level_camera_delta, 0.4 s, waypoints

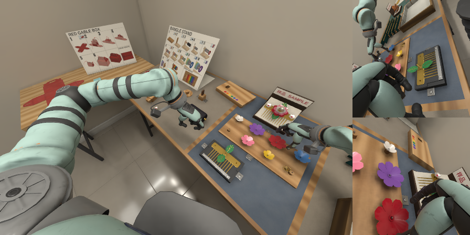R 415 460 229, 0 100 0, -4 0 100, 42, tips 13 2 105, 13 77 106, 5 37 62. L 31 381 245, -4 100 -3, -96 -3 28, 15, tips 14 -20 90, 14 -58 92, 5 -37 62. Base. Camera 1315, -5 79 62, 100 6 0

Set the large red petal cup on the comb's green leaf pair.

R499505500500500500499t500500500i500500500m500500500 L367460556503444499501t500500500i500500500m500500499 B500500500
